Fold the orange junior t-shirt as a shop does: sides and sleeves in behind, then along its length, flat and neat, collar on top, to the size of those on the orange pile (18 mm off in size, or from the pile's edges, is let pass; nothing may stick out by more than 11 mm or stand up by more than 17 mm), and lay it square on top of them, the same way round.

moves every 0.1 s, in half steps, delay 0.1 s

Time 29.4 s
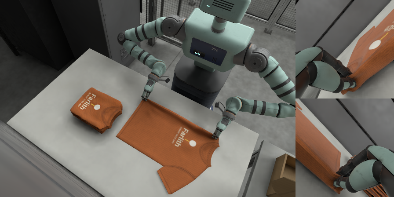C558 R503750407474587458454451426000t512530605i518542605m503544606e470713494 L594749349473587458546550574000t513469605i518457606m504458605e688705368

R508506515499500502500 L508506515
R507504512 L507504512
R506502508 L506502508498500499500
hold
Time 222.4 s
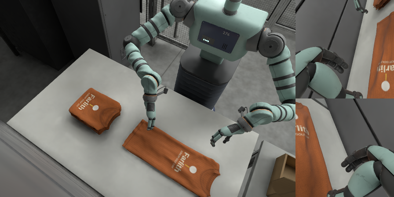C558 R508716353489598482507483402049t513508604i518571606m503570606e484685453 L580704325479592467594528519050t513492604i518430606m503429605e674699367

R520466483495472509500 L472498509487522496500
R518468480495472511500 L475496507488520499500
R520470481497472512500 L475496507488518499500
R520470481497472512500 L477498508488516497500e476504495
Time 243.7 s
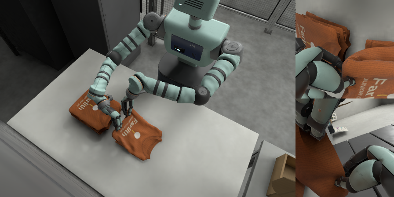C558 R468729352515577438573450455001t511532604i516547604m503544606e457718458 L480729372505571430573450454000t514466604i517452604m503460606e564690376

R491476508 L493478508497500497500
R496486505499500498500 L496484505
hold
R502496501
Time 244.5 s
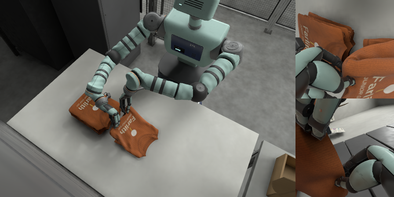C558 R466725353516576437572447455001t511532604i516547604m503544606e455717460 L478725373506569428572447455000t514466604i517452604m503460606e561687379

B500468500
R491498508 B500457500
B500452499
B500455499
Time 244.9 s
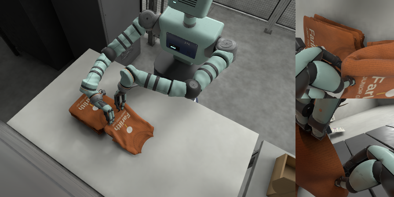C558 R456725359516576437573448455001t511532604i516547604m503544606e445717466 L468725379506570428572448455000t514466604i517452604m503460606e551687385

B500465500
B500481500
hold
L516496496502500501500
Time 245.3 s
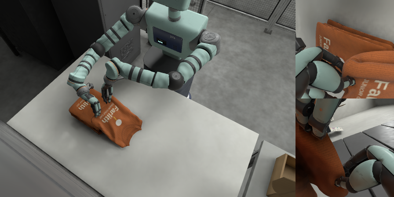C558 R441725369516575436572447456001t511532604i516547604m503544606e432717474 L453725388506569428572447455000t514466604i517452604m503460606e539687392

hold
L496498507
hold
hold
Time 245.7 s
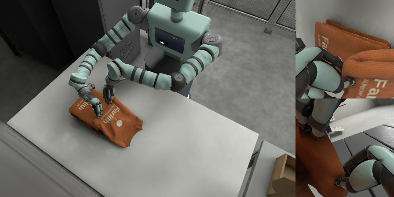C558 R443725368516576437572447455001t511532604i516547604m503544606e432717474 L455725387506570429572447455000t514466604i517452604m503460606e538687393

hold
hold
hold
hold
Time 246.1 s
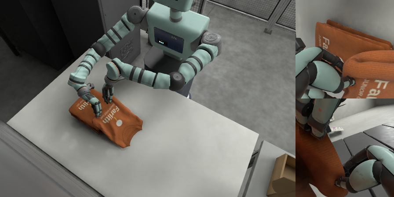C558 R442725368516576437572447455001t511532604i516547604m503544606e432717474 L455725388506570429572447455000t514466604i517452604m503460606e538687393

hold
B500494500
R504496501 L504496501 B500482500
B500468500
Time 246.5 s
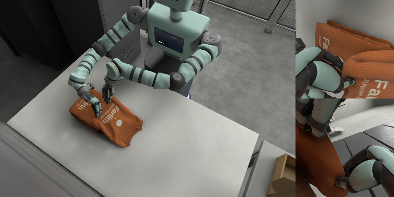C558 R442725368516576437572448455001t511532604i516547604m503544606e431717475 L454725388506570429572447455000t514466604i517452604m503460606e537687394

B500459500
B500460500
B500471500
B500487500
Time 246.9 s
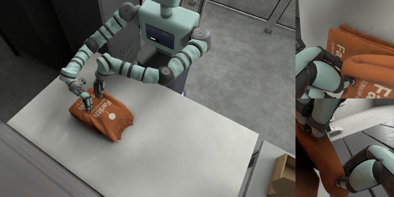C558 R427726377516575436572447455001t511532604i516547604m503544606e418717483 L440726397507569428572447455000t514466604i517452604m503460606e524687402

hold
hold
hold
hold
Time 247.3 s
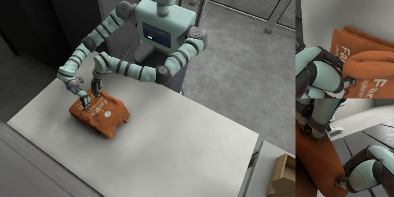C558 R427725378516576437573448455001t511532604i516547604m503544606e415717484 L439725397506570429572448455000t514466604i517452604m503460606e522687403

hold
hold
hold
hold
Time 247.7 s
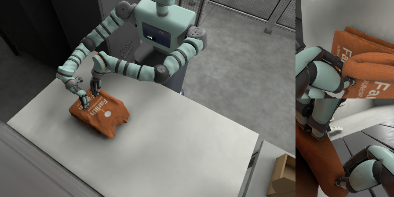C558 R425725379516576437572447455001t511532604i516547604m503544606e415717485 L437725398507570428572447455000t514466604i517452604m503460606e521687404

R504496501
hold
hold
hold
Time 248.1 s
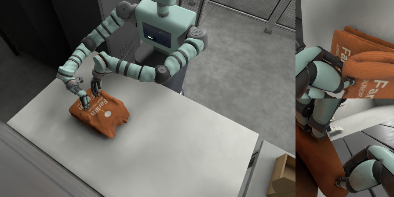C558 R426725379516576437572447455001t511532604i516547604m503544606e415717485 L438725398506570429572447455000t514466604i517452604m503460606e521687404

hold
hold
hold
hold
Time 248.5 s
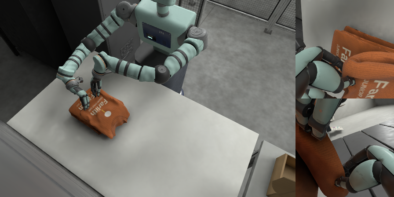C558 R426725379516576437572447455001t511532604i516547604m503544606e415717485 L438725398506570429572447455000t514466604i517452604m503460606e521687404

R497504503499500498500 L498504506498500499500
R492512506 L494512507497500497500
R489516507497500497500 L491516508
R491516508497500497500 L491514508499498498500
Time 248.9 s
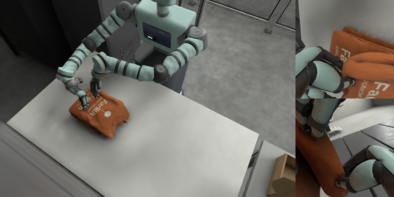C558 R424727379517575436572446456001t511532604i516547604m503544606e416718485 L436728399507569428571446456000t514466604i517452604m503460606e520687405

R496508505 L498508506499498498500
hold
hold
hold
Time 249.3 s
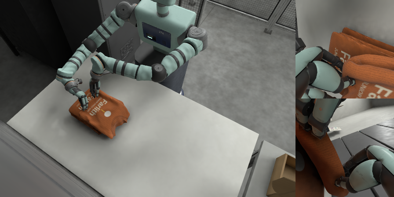C558 R423730380518574435571445457001t511532604i516547604m503544606e416720486 L435730400509568427571444456000t514466604i517452604m503460606e518688407

B500499500
B500490500
B500476500
B500467500
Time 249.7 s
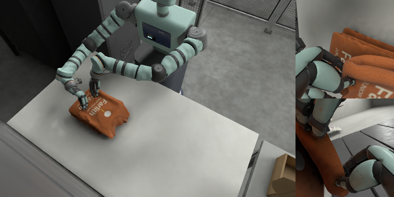C558 R421729382517574435571445456001t511532604i516547604m503544606e412720489 L433729401508569428571445456000t514466604i517452604m503460606e514688410

B500469500
B500481500
hold
hold
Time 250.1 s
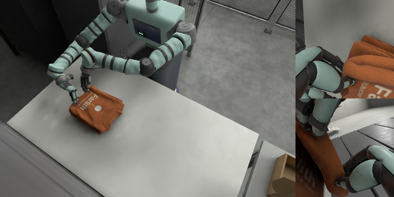C558 R409730389519573435570444457001t511532604i516547604m503544606e405720493 L421730408509568427570443457000t514466604i517452604m503460606e506688414

hold
hold
L491498510
hold
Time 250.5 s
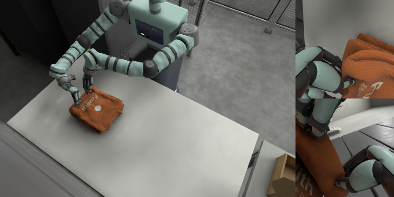C558 R412729387518574435571445456001t511532604i516547604m503544606e405720493 L424730407509568427571444456000t514466604i517452604m503460606e506688414

hold
hold
hold
hold
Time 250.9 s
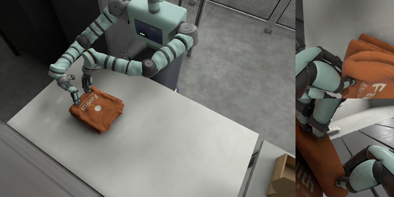C558 R412729387518574435571445456001t511532604i516547604m503544606e405720493 L424730407509568427571445456000t514466604i517452604m503460606e506688414

hold
R496504505 L496502505
R494510505499500498500 L494510507499500498500
R490512505 L491514508
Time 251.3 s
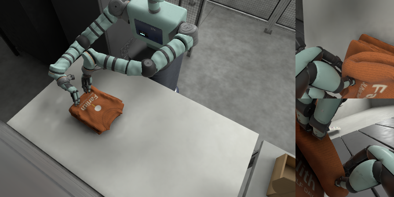C558 R411731388519574435571444457001t511532604i516547604m503544606e405721493 L423731407509568427570444457000t514466604i517452604m503460606e505689416

R487514509499500498500 L489514509498500499500
R485514508499500498500 L487512509497500497500
R487510509497500495500 L486512511
R489508507 L489510509497500497500
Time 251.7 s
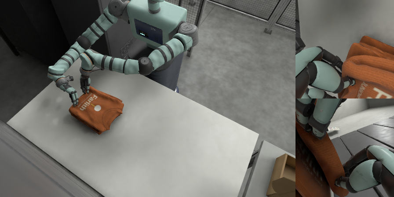C558 R407734389520572434569442457001t511532604i516547604m503544606e405722494 L420734408511567426569442457000t514466604i517452604m503460606e502690419

R492506506499500498500 L493506508497500497500
R494504505 L496502507
R497502503 L499502504
L501500502
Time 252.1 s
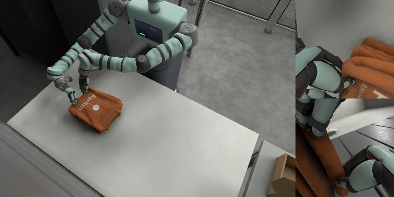C558 R405736390522571433568440458001t511532604i516547604m503544606e406723494 L418736410512565425568440458000t514466604i517452604m503460606e499690424

hold
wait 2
R499496502499502498500 L501494504499500498500
R494496505497502495500 L498494506
R494496507 L496496505
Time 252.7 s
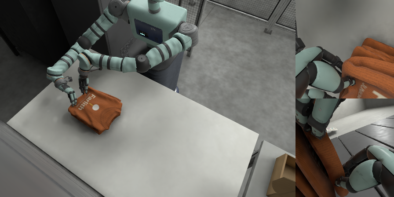C558 R405736390522571433568440458001t511532604i516547604m503544606e406723494 L417736410512565425567439458000t514466604i517452604m503460606e498690425

R494496507 L496496507e490492514
R494494505 L498496506e488488511
R496494505 L499496504500500500500e492490512
R499496504 L501496504
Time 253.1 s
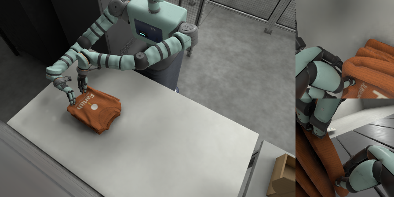C558 R403736391523570432567438458001t512532604i516547604m503544606e406723495 L416736411512565425567439458000t514466604i517452604m503460606e496688427

hold
hold
hold
R502492501t506533481i500483492m501487492 L504494501t503468481i499517492m502512492
Rt503514493i501496498m501500497 Lt500488494i500504498m500497498
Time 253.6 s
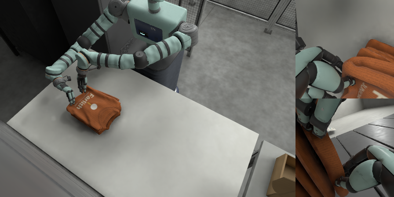C558 R402736392523570432567438458001t512532604i516547604m503544606e406723495 L415736411512565425567439458000t514466604i518452604m503460606e496688427

R502492501t501490500i501512501m500512498 L503492503t498513501i499488502m500480500e494488505
R502492501t500480500i499518501m498516499 L503492503t497522501i498483502m500477501e494484505
R501490502t500477501i499518501m499518500 L503492503t498525501i498483501m502481499e496490505
Rt500485500i500510500 L504492501t499515500i500491500m501489499e496492505
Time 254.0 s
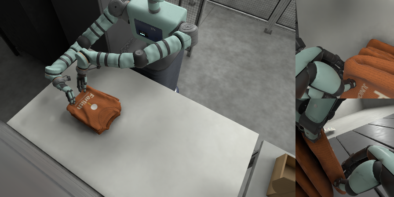C558 R402735391523570432567438458017t513526604i518557605m504554605e405723495 L415735411513565425567439458018t513474604i518442605m503444606e496685427

R503492503t500495500i500503500m500506500 L504492501t500505500i500498500e496492505
R504492501i500499500 L504492501m500498500e496494505
R502492501t500501500 L504492501i500501500
R501492502 L504492501
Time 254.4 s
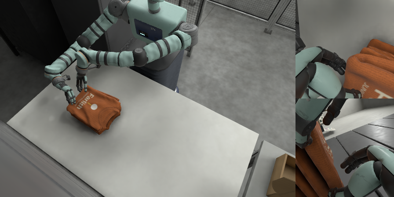C558 R402734392523570432567438458042t513512604i518566605m503566605e405723495 L415734411513565425567439458041t512488605i518434606m504434605e496683428

R501492502 L502492501
R503492503 L502492501t500499500
R503492503 L503492503
R501492502 L503492503
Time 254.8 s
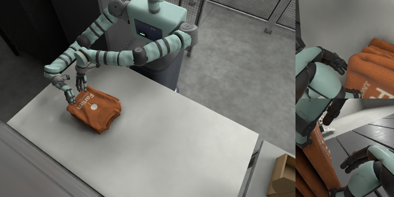C558 R402733392523570432567438458040t513513604i517565605m503566605e404722495 L414733411513565425567439458041t512487605i518435605m504434605e495683428

R499488504501498502500 L501488504499500502500
R496482505503498505500 L496482505501500504500e495488509
R494476507504500507500 L494476507504500507500e496480505
R491470508507500511500 L493472508507500511500
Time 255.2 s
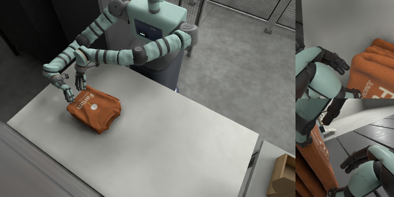C558 R401732392522571433568440458040t513513604i517565605m503566605e404721495 L413731412512565425568440458040t512487605i518435605m504434605e495681429

R491466508509500513500 L493466508509500513500
R493462508508500515500 L496462507508500515500
R496460507508500515500 L496462505508500515500
R499464504507500512500 L499466504507500512500
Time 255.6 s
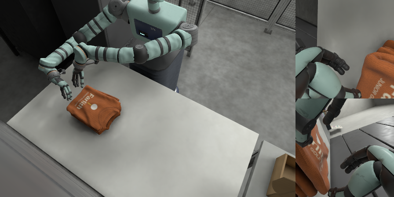C558 R398725394515577438573449455040t513513604i517565605m503566605e400715496 L411725414506570429573449455040t512487605i518435605m504434605e497677426

R501476502 L501478502
L504492501501500502500
L504496501502500501500
hold
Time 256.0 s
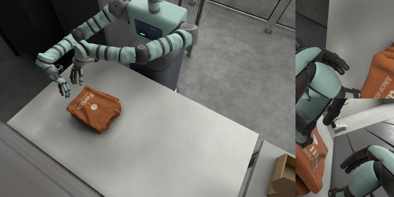C558 R397721395511579440576454453040t513513604i517565605m503566605e398711496 L410721414501573431576455453040t512487605i518435605m504434605e498675424

hold
hold
hold
L506498500
R506496502502500501500
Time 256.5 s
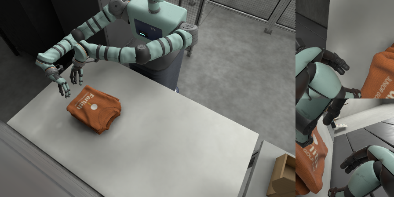C558 R397721395511579440576454453040t513513604i517565605m503566605e398711496 L410721414502573432576455453040t512487605i518435605m504434605e498675424

L506496500
hold
hold
L514492502503494511500t500498500i500502500m500502500
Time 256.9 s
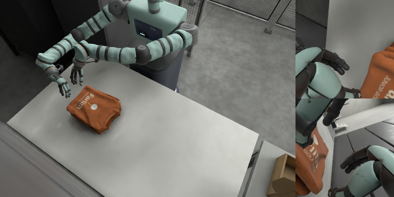C558 R398721395511580441576455453040t513513604i517565605m503566605e398711496 L411721414502573432576455453040t512487605i518435605m504434605e499675423

L526488504506488523500t500494500i500505500m500505500
L533488501507484527500i500505500
L533490501509484528500t500494500i500506500m500505500
L532492503511484526500t500494500i500506500m500505500e540494462
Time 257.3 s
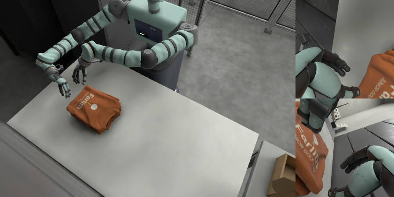C558 R398721395511580441576455453040t513513604i517565605m503566605e398711496 L416719414494576435588473460030t512482605i518440605m504439605e508673412

L532492505510484524500t500495500i500506500m500505500
L532492503510484524500t500494500i500506500m500505500
L535494502510484524500t500495500i500506500m500505500
L537494503510484524500t500494500i500506500m500505500
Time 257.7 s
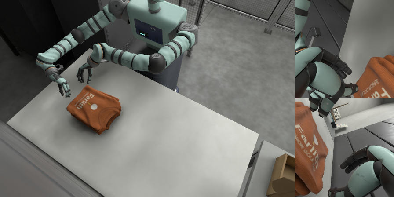C558 R397721395511580441576455453040t513513604i517565605m503566605e398711496 L422718415488579439595490469018t513476605i518446606m504444605e515672407

L537496503509482526500t500494500i500506500m500505500
L537498501510482524500t500494500i500506500m500505500
L539500501510482524500t500494500i500506500m500505500
L539500501510482524500t500493500i500506500m500505500
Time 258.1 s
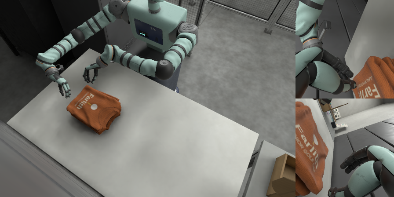C558 R398721395511580441576455453040t513513604i517565605m503566605e398711496 L430718415480580444598513484003t513468605i518454606m504451605e526677399

L542502500510482522500t500495499m500505499
L544504500510480522500m500505500
L544506498510480524500t501493498i500504499m500502500
L544506498510482524500t501493498
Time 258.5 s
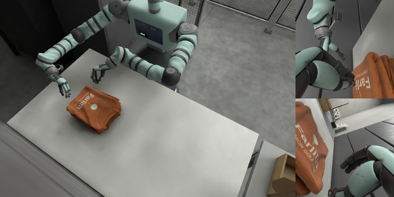C558 R398721395511580441576455453040t513513604i517565605m503566605e398711496 L438719415474581447596529497000t512466605i518458606m504456605e532682396

L549510498510482522500t501494498m500499499e536540490
L552514499508480521500t501496499i499503499e538542492
L551514498508480521500t501496499e537546496
L532508499504488514500t501495499i499504499m500501500
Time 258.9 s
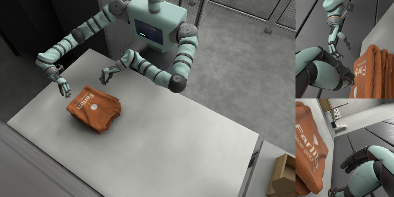C558 R398721395511580441576455453040t513513604i517565605m503566605e398711496 L448722415468579449588545513000t512464605i518457606m504455605e540692394

L512502501
hold
hold
Lt501496498i500503499
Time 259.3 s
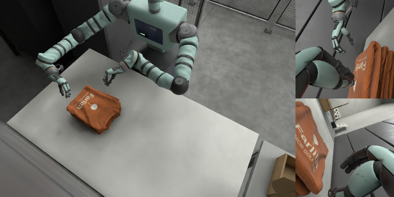C558 R398721395511580441576455453040t513513604i517565605m503566605e398711496 L451723414466579448586548517000t512464605i518457606m504456605e544696394

hold
hold
L499496502i500504499
hold
hold
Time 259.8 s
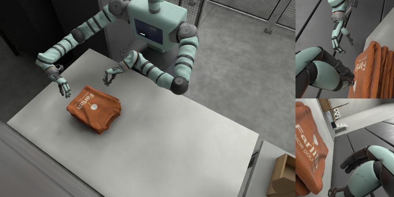C558 R398721395511580441576455453040t513513604i517565605m503566605e398711496 L450723414466579448586548517000t512464604i518457606m504456605e543696394

hold
R504494501 L504500501
R504488501e506494493 Le503498503
R503480503e513488491 Le505490506
R503472503498500501500e518482489 L501498502e505484510
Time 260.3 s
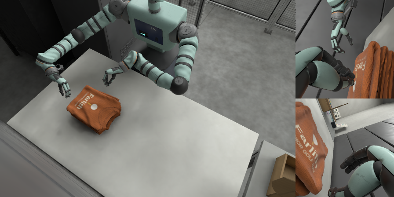C558 R398720394511580441576455453040t513513604i517565605m503566605e398711496 L450723414466579448586548517000t512464604i518458606m504456605e543695394

R503466503e520474489 Le507482512
R503466503e520466487 Le509480513
R504464501e522458488 Le510478515
R502460501e523454486 Lt500496498e509476517
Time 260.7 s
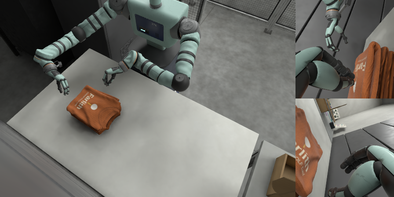C558 R398713395511579440576454454040t513513604i517565605m503566605e402705495 L450723415466579448586548517000t512464604i518458606m504456605e545691396

R502458501e523450486 Le508474517
R501460502e520450487 Li500502499e506472516
R503460503e520450487 Le506474516
R504462501e520452487 Le504476516
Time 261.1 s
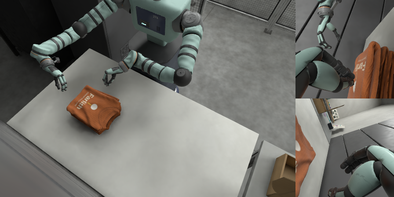C558 R398705395511579440576454454040t513513604i517565605m503566605e406695493 L450723415466579448586548517000t512465604i518458605m504456605e546686400

R502466501e519454487 Le502478513
R502472501e516460488 L504496501e503480511
R502476501e514468489 Le502484509
R504482501502500501500e511476491 Le500488506
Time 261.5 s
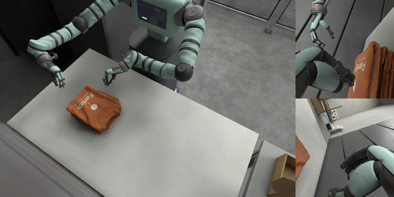C558 R398697395511579440576454454040t513513604i517565605m503566605e411684491 L450723415466579448586548517000t511465604i519459605m504456605e547680404

R504488501e509486490
Re507494492
hold
hold
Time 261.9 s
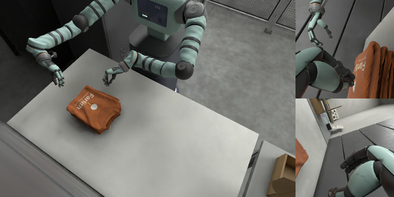C558 R398696394511580440576455453040t513513604i517565605m503566605e412683490 L451723415466579449586548517000t511465604i519459605m504456605e547680404

L515500498502492507500
L530508498504484514500
L534512498504482516500
L533512495504482516500
